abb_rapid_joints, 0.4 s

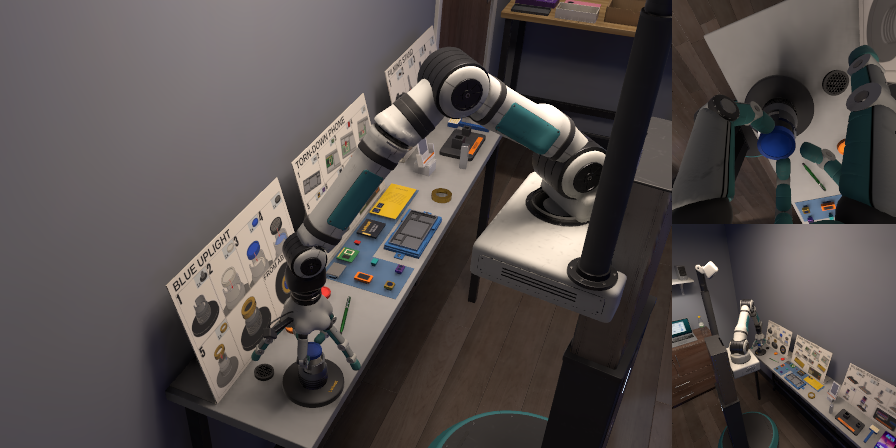R joints -53 46 96 0 37 117, 401 446 95, 0 0 -100, 43 -90 0, 41, tips 0 -30 132, 101 -33 138, 16 22 132, -17 23 132, -102 -33 138. Torso joints 812. Base. Camera -221 1293 1166, 44 -68 -58, -84 -54 0
MoveAbsJ [-52.6,46.1,96.5,-0.1,37.1,117.2], vmax, fine, tool0;
g_MoveTo 41.5;
Set_thumb [0.0,-30.4,132.2];
Set_index [101.4,-32.7,138.3];
Set_middle [16.0,22.3,131.9];
Set_ring [-17.3,22.6,131.8];
Set_little [-101.8,-33.0,137.9];
Set_torso [812.4];
Set_base [0.0,0.0,0.0];

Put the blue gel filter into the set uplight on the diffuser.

MoveAbsJ [-52.5,46.6,96.6,-0.1,36.5,117.1], vmax, fine, tool0;
g_MoveTo 39.6;
Set_thumb [0.0,-30.1,132.2];
Set_middle [16.4,22.3,131.9];
Set_ring [-16.5,20.9,130.8];
Set_little [-102.4,-33.2,138.0];
Set_base [-0.2,0.2,0.0];
